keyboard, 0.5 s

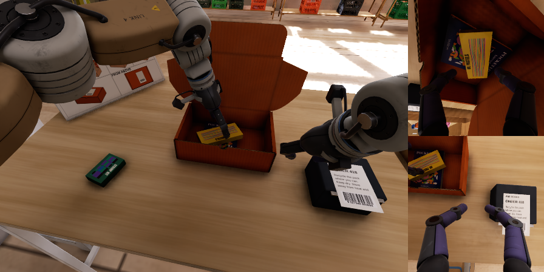R 205 310 260, 8 87 49, 99 0 -16, 33, tips 0 -25 146, 0 25 146. L 43 370 432, 31 95 11, -33 0 94, 73, tips 0 44 146, 0 -46 147. Base. Head 9 44. Camera 446, 0 70 72, 100 0 0

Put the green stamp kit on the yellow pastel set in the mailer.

L> a1 r35 s6 x1
